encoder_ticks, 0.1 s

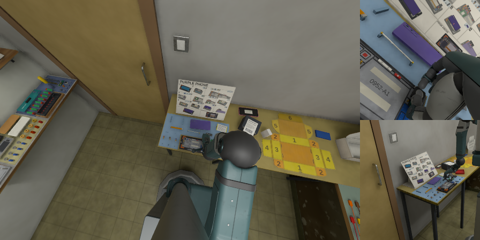R joints -88 62 117 -36 -1, 59 474 26, 1 0 -100, 2 100 0, 6, tips 18 31 107, 18 61 108, 6 44 67. Torso joints 802. Base. Head 100 66. Camera -71 232 908, -7 40 -91, 98 18 0
1043,2755,3379,1638,2042,6,18,31,107,18,61,108,6,44,67,802,0,0,2048,3190,2798

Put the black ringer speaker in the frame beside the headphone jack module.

1042,2764,3375,1633,2047,2,17,32,105,19,57,106,6,44,67,802,0,0,2048,3188,2798
